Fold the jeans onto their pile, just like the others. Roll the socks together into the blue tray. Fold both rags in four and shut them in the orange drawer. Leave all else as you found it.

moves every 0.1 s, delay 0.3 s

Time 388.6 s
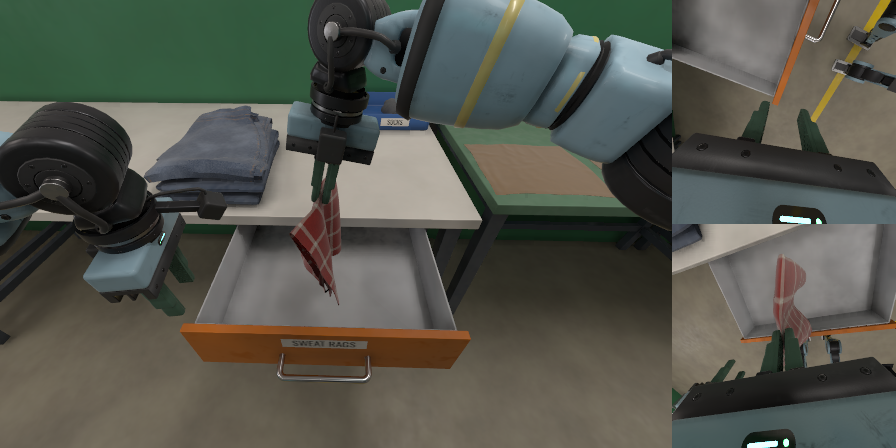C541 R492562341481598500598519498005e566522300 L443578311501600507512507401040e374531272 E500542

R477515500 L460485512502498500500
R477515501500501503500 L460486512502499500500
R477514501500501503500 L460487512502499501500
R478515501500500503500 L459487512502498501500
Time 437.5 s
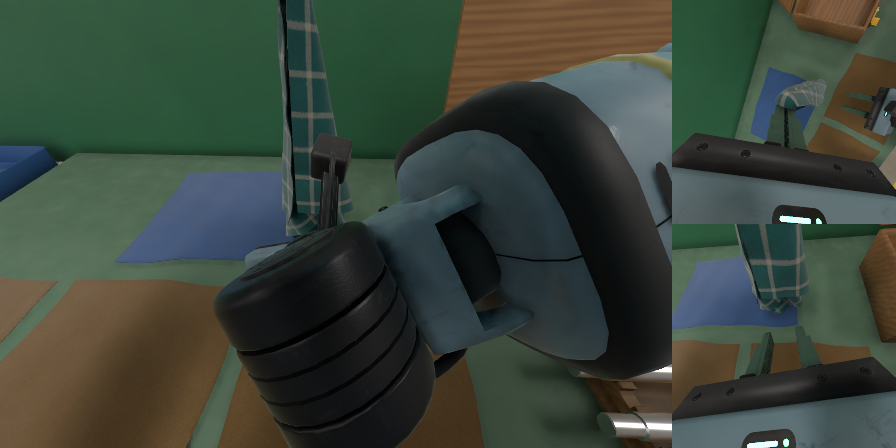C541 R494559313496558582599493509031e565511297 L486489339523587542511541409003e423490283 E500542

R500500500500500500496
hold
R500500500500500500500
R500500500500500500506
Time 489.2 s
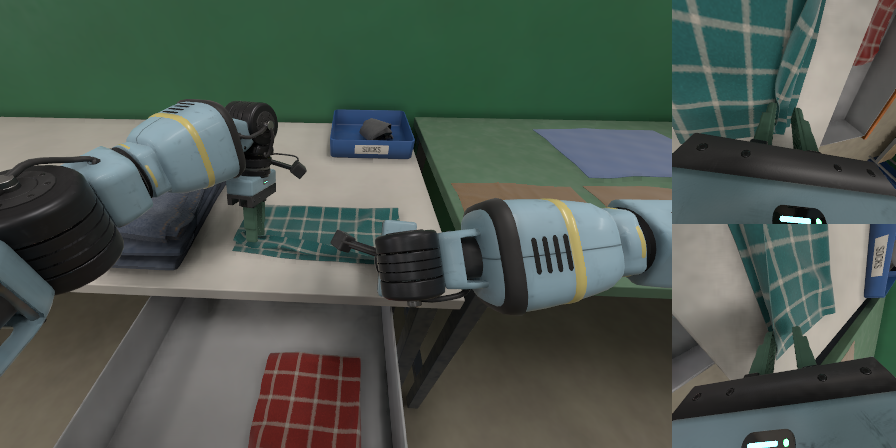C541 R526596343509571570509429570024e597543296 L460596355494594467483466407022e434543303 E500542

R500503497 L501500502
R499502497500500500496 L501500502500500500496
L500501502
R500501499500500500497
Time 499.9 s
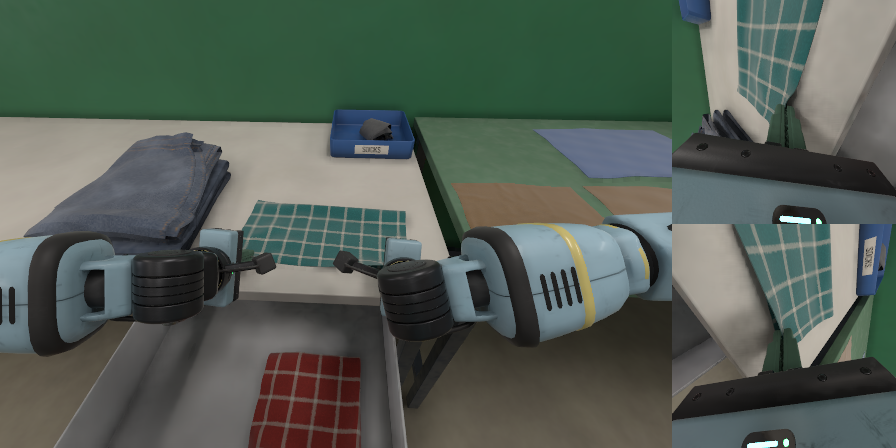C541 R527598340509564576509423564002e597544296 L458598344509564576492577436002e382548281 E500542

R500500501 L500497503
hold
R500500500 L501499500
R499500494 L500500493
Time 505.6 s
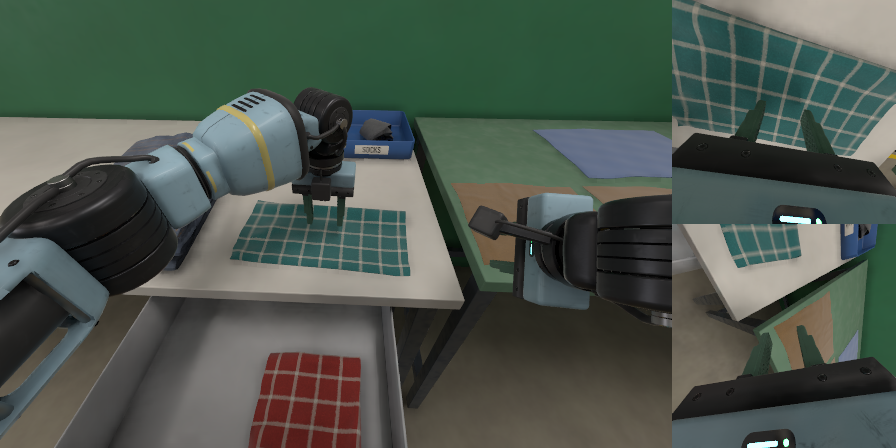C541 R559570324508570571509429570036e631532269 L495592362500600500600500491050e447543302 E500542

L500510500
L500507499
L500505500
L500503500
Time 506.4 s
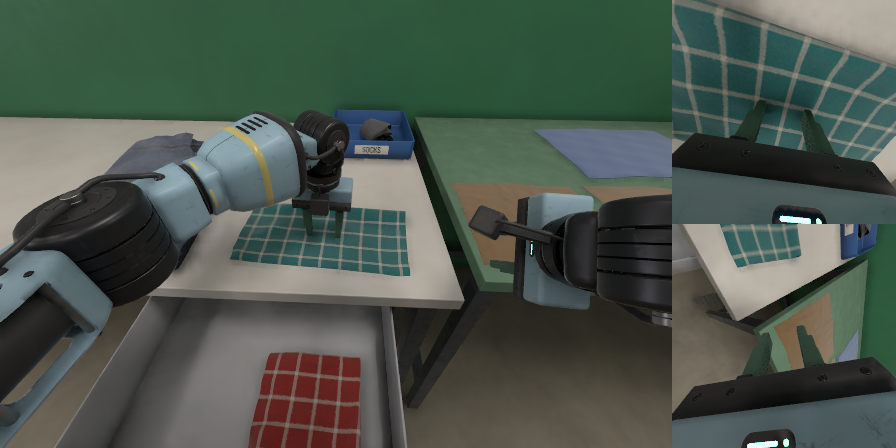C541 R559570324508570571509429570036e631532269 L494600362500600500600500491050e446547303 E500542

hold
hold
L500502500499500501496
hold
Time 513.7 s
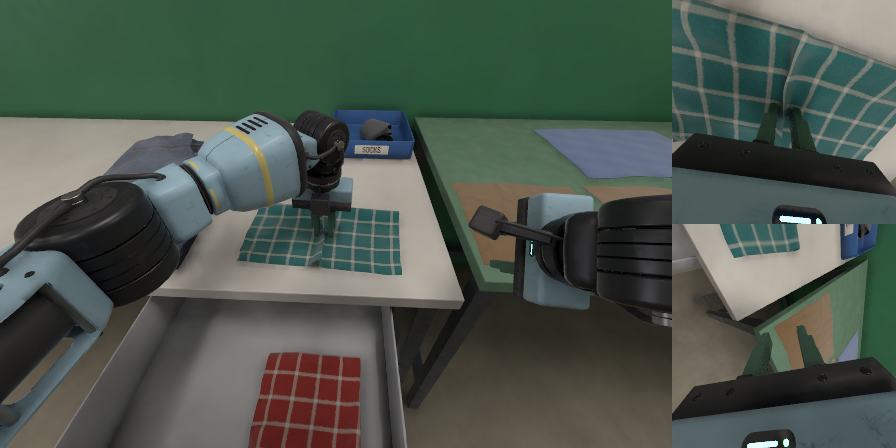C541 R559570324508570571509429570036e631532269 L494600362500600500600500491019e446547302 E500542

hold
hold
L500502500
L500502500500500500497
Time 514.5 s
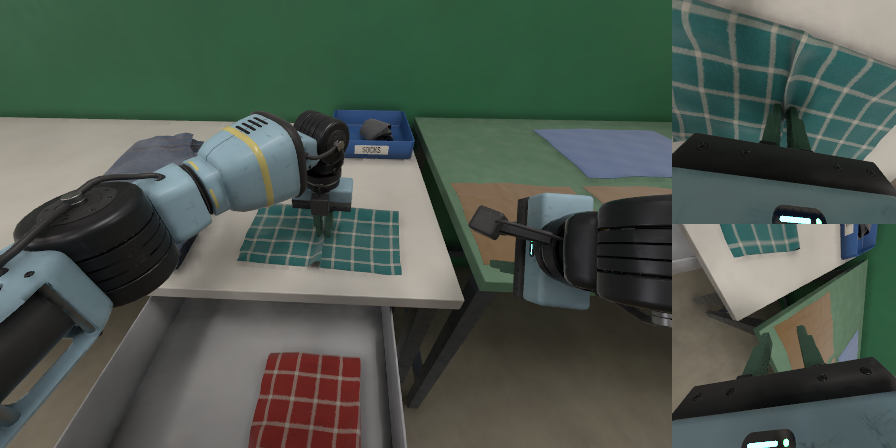C541 R559570324508570571509429570036e631532269 L494600362500600500600500491008e446547302 E500542

L500502500500500500496
L500502500500500500496
L500502500500500500497
L500502500500500500496
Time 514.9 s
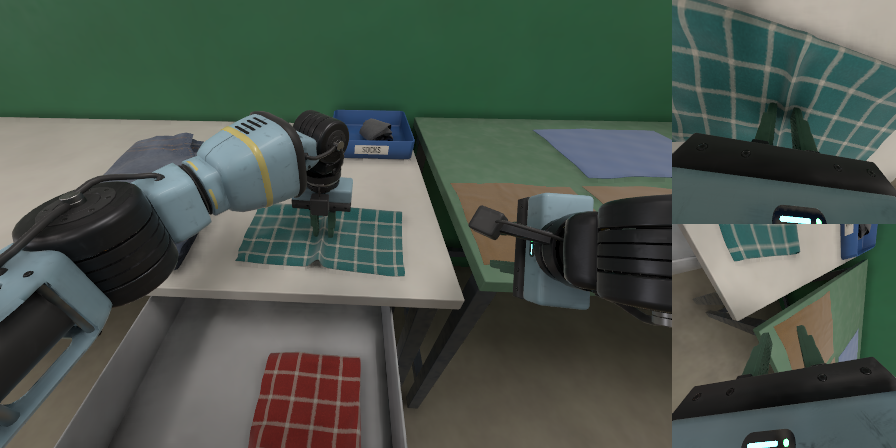C541 R559570324508570571509429570036e631532269 L494600362500600500600500491012e446547302 E500542

L500502500500500500497
hold
hold
L500502500499500501497
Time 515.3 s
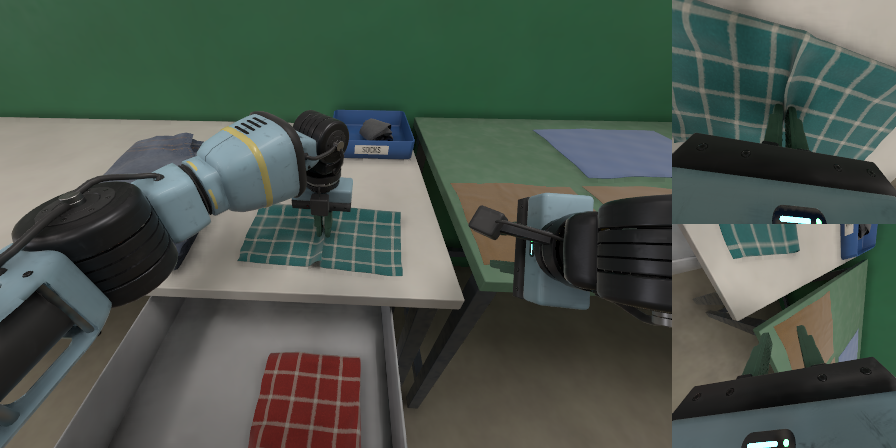C541 R559570324508570571509429570036e631532269 L494600362500600501600500491011e445547303 E500542

hold
L500502500500500500500
hold
hold
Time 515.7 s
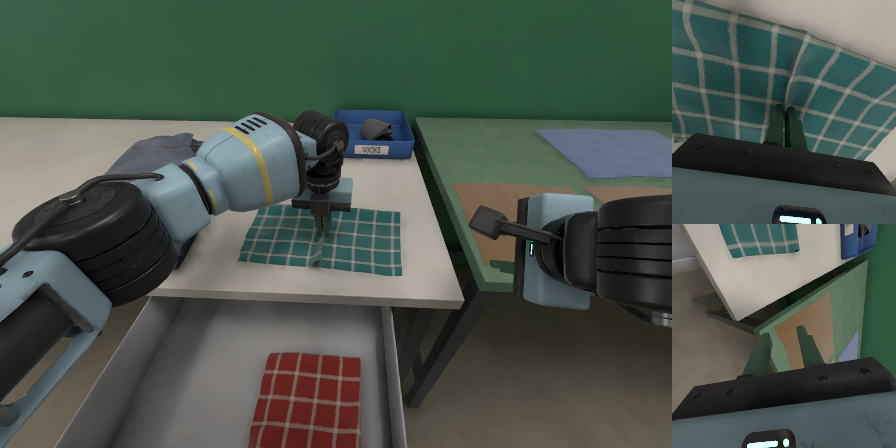C541 R559570324508570571509429570036e631532269 L494600362500600500600500491004e446547302 E500542

L500502500500500500505
hold
hold
L500502500500499500505
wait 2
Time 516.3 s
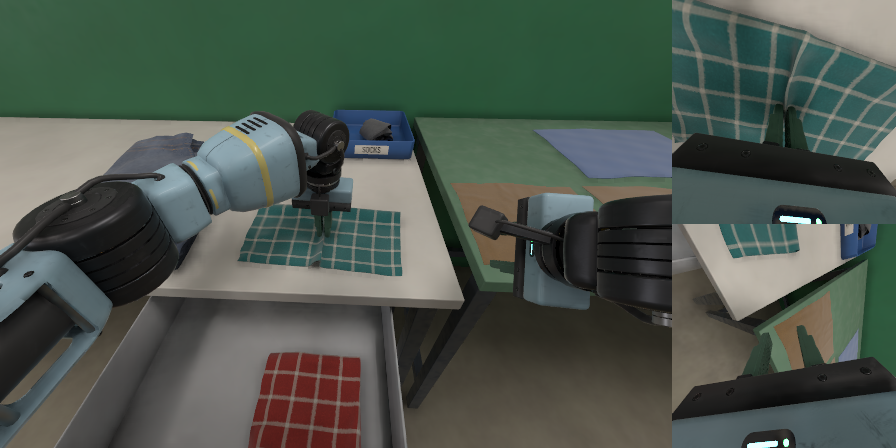C541 R559570324508570571509429570036e631532269 L494600362500600500600500491005e446547302 E500542

L500495500
L500488500
L500482500
L500482500
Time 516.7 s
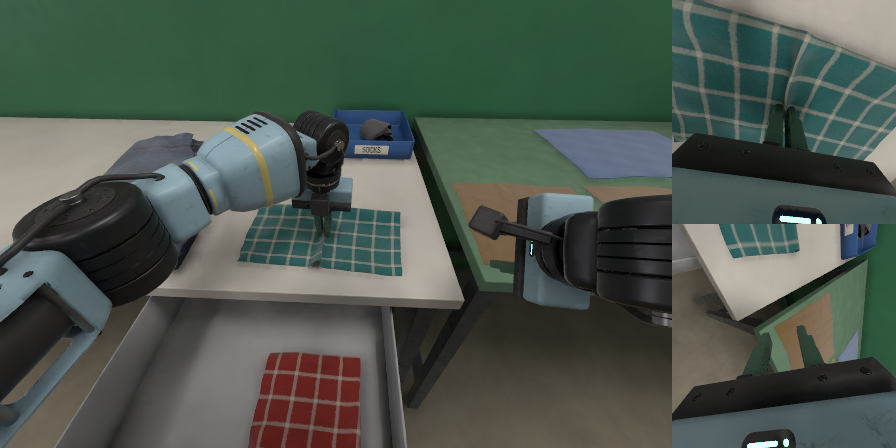C541 R559570324508570571509429570036e631532269 L494600362500600500600500491005e446547303 E500542

L500481500
L500482500
L500481500
L501480500
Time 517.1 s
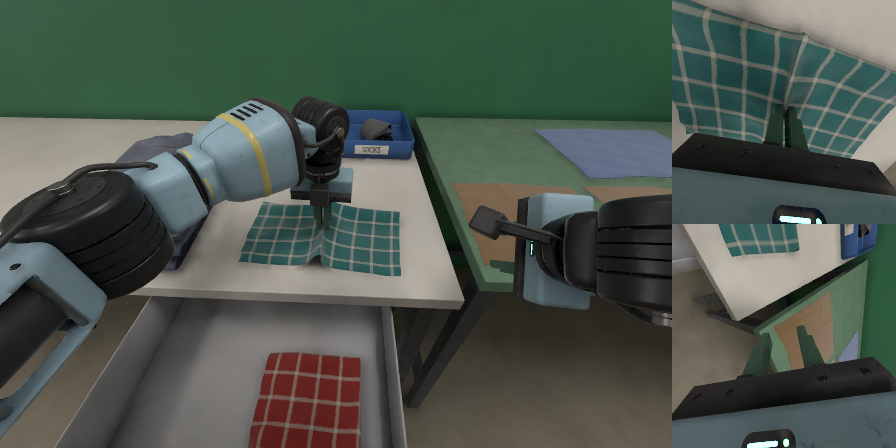C541 R559570324508570571509429570036e631532269 L494593362500600500600500491005e446543303 E500542

L500479500
L500479500
L500479500
L500479500
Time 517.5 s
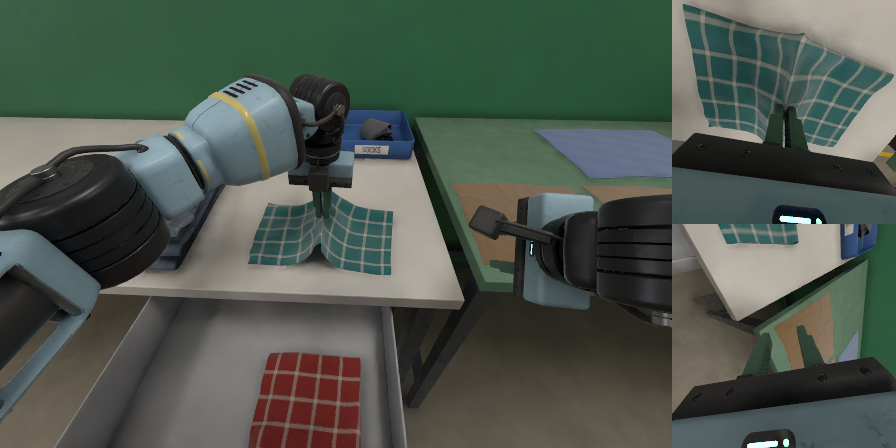C541 R559570324508570571509429570036e631532269 L494585362500600500600500491005e446538302 E500542

L500478501
L500479500
L500479500
L500480500
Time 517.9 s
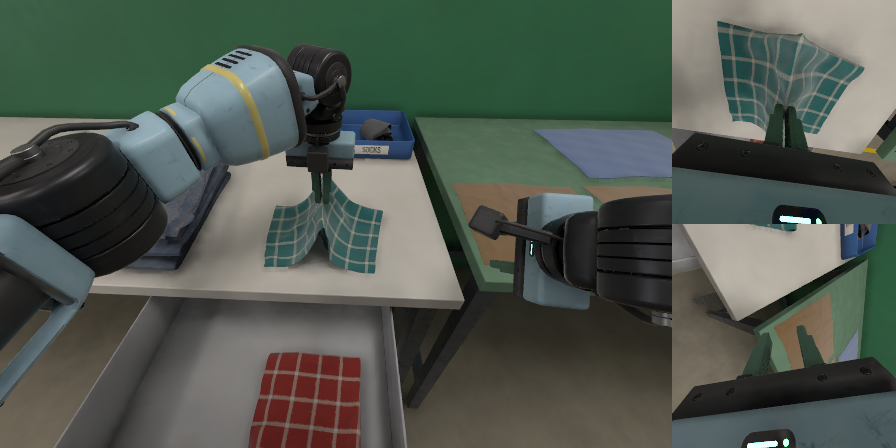C541 R559570324508570571509429570036e631532269 L494576362500600500600500491005e448533302 E500542

L500480500
L500481499
L500480498500499501500
L500481497
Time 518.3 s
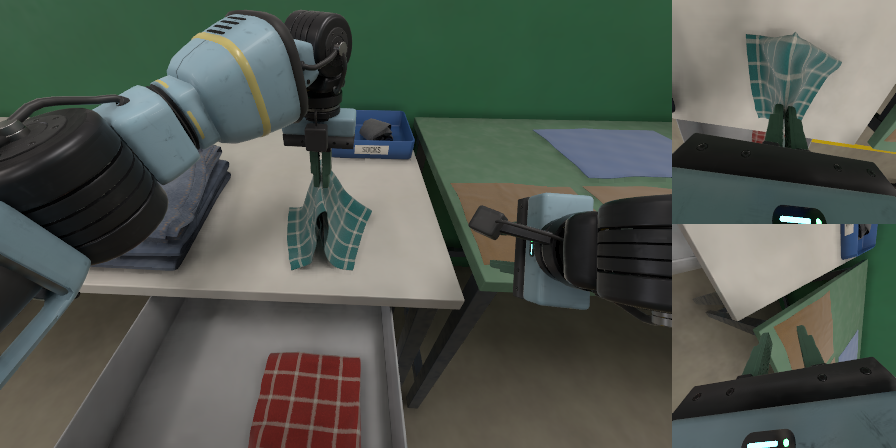C541 R559570324508570571509429570036e631532269 L494567362500600500600500491005e451528301 E500542

L500481496
L500482496
L500481496500499500500
L500483495
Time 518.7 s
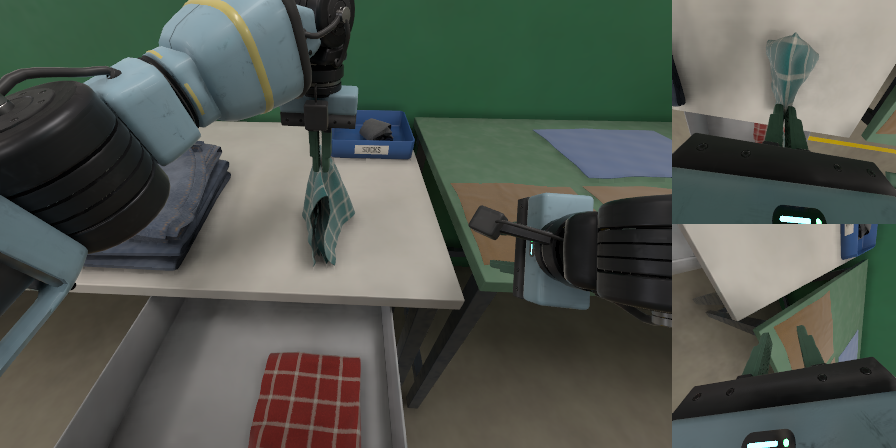C541 R559570324508570571509429570036e631532269 L494558361500600500600500492005e453523299 E500542

L500489497
hold
hold
hold
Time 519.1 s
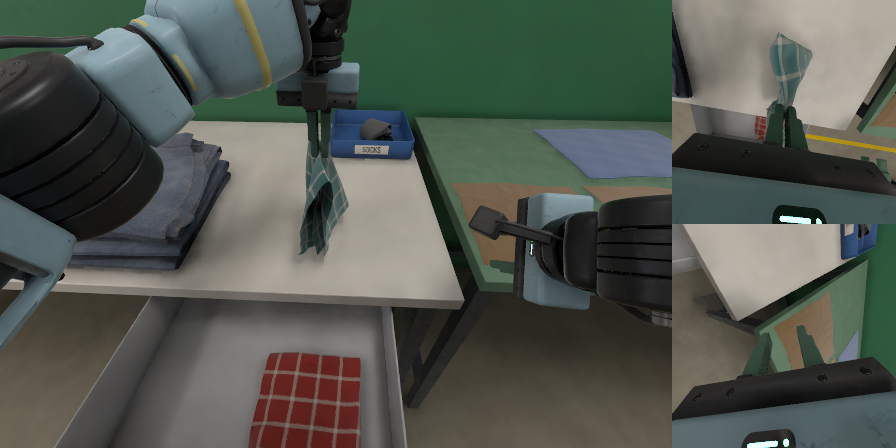C541 R559570324508570571509429570036e631532269 L494551359500600501600500493005e454520298 E500542

hold
hold
hold
hold
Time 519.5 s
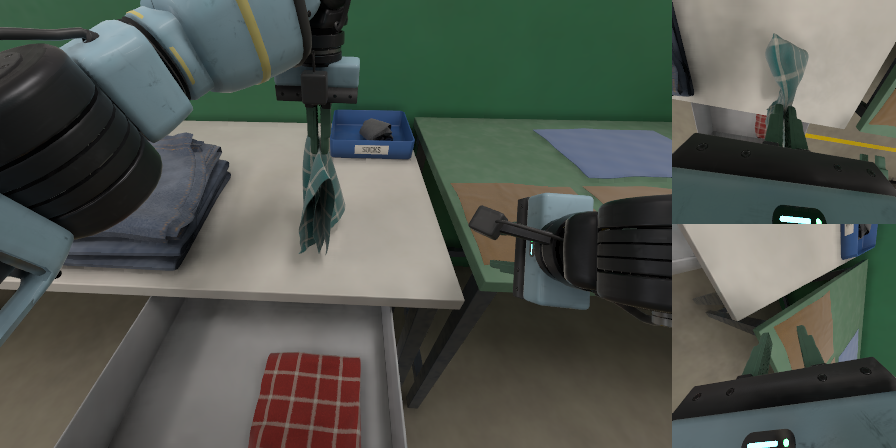C541 R559570324508570571509429570036e631532269 L494551359500600500600500493005e454520298 E500542

hold
hold
hold
hold
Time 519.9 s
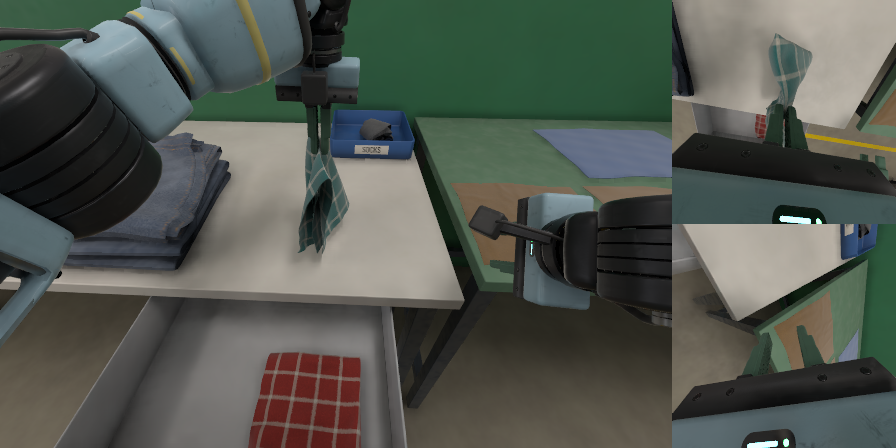C541 R559570324508570571509429570036e631532269 L494551359500600500600500493005e454520298 E500542

hold
hold
hold
hold
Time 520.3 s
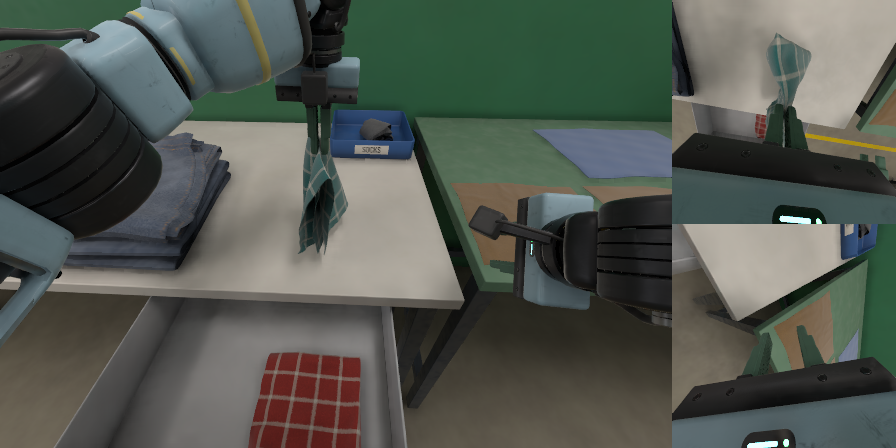C541 R559570324508570571509429570036e631532269 L494551359500600500600500493005e454520298 E500542

hold
hold
hold
hold
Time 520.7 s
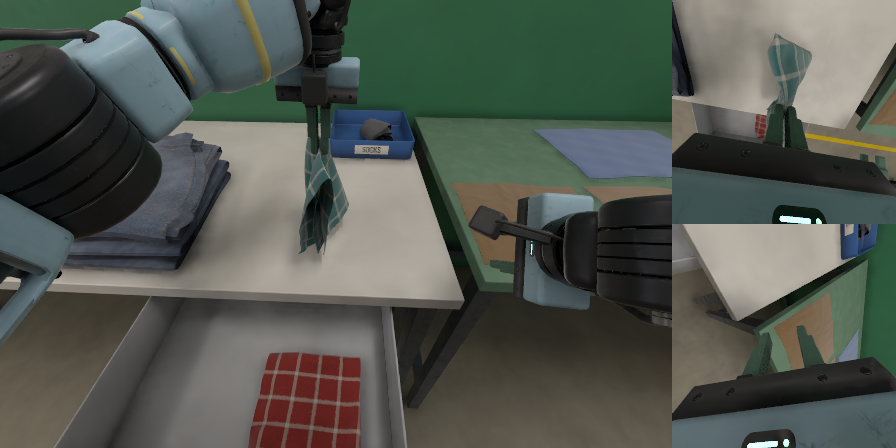C541 R559570324508570571509429570036e631532269 L494551359500600500600500493005e454520298 E500542

hold
hold
hold
B495504500
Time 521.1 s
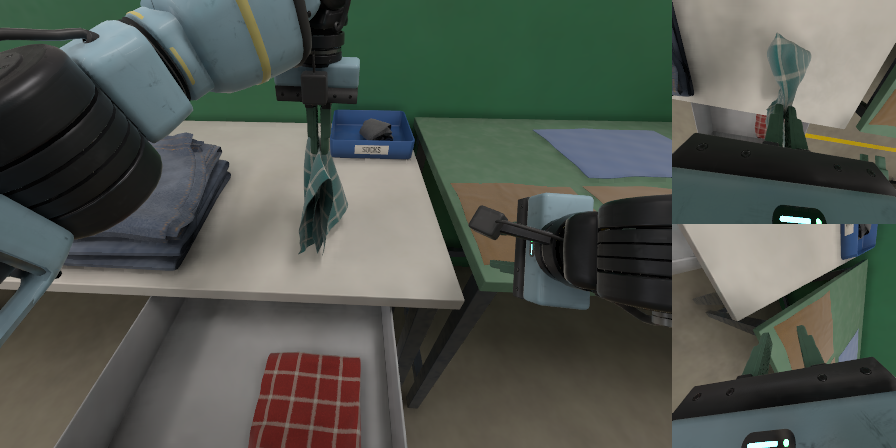C541 R559570324508570571509429570036e631532269 L494551359500600500600500493005e454520298 E500542

B487509500
B478515500
B470520500
B463525500
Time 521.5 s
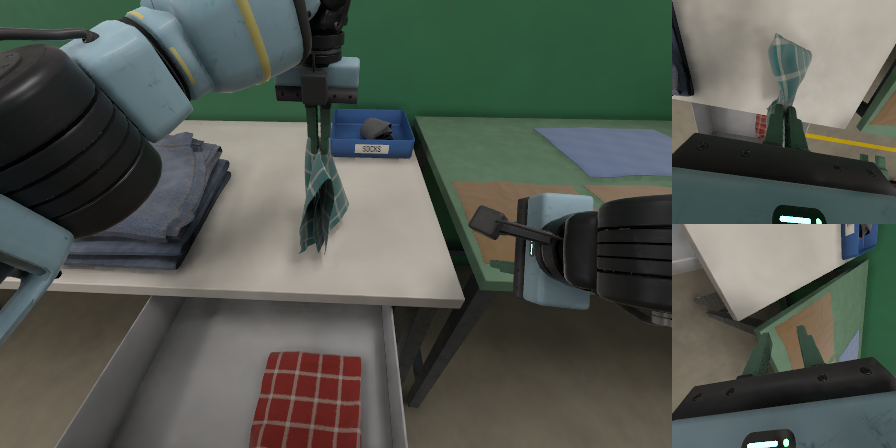C541 R559570324508571570509429570036e630531268 L494551359499600500600501493005e453520297 E500542

B457528500
B452532500
B448534500
B446536500
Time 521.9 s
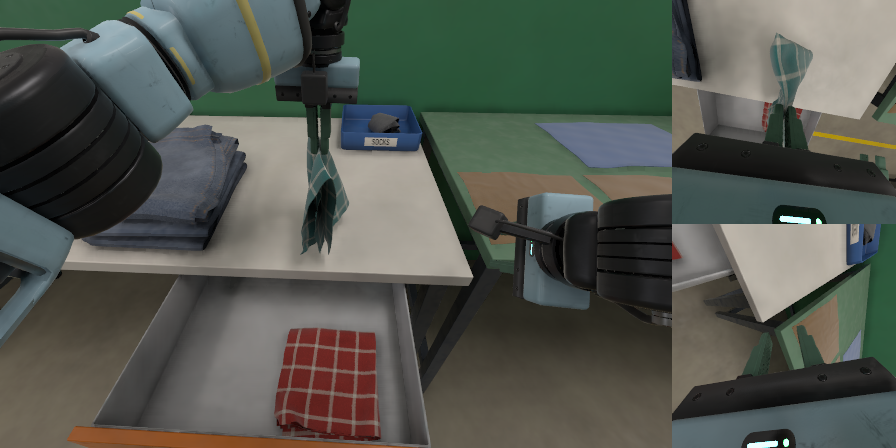C541 R559570324508571570509429570036e631531268 L494551359500600500600500493005e454520298 E500542

B445536500
B446536500
B448534500
B452532500
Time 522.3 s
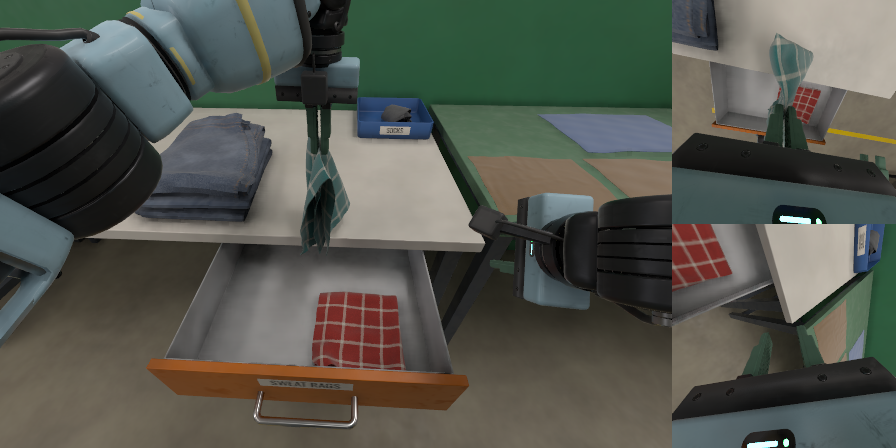C541 R559570324508570571509429570036e631532269 L494551359500600500600500493005e454520298 E500542

B457529500
B463525500
B470520500
B477515500
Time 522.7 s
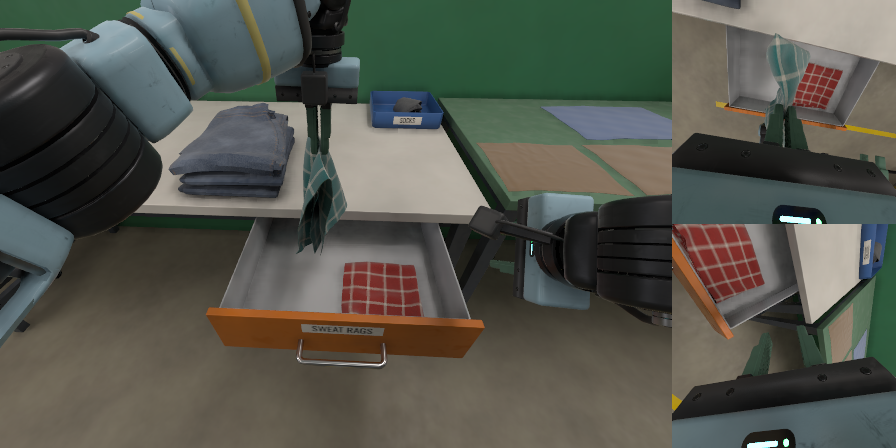C541 R560570324508570571509429570036e631532269 L494550359500600501600500493005e454520299 E500542

B486510500
B494504500
hold
hold
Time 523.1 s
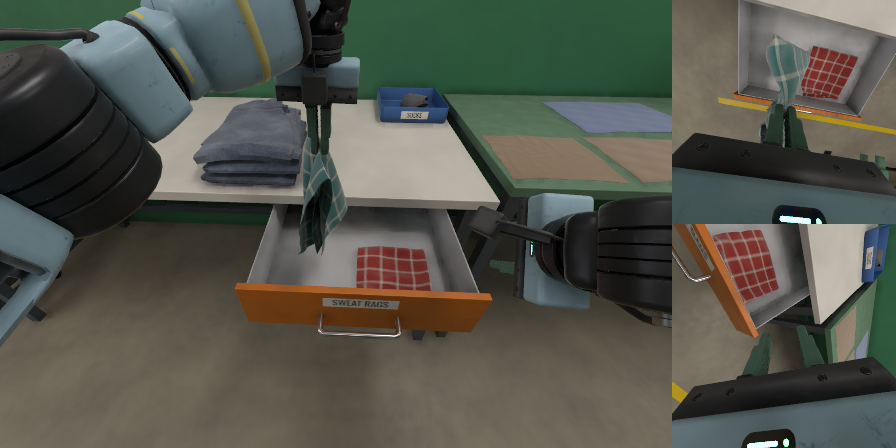C541 R560570324508570571509429570036e631532269 L494550359500600501600500493005e454520299 E500542

hold
hold
hold
hold
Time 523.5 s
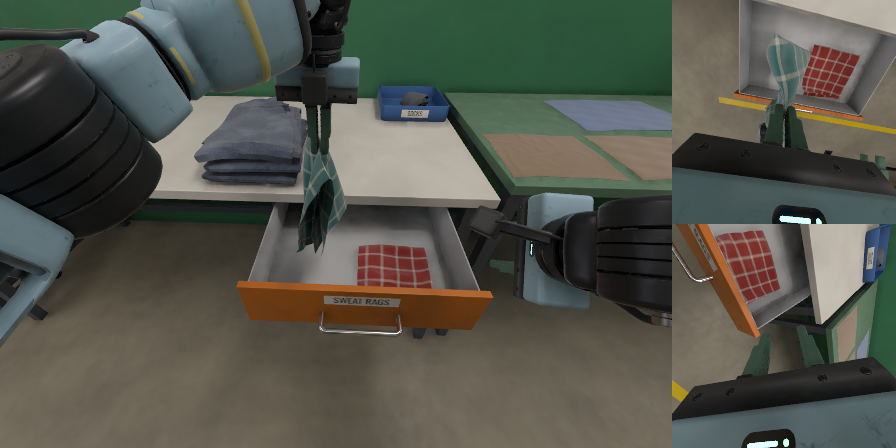C541 R559570324508570570509429570036e631532268 L494551359500600500600500493005e454520298 E500542

hold
hold
hold
hold
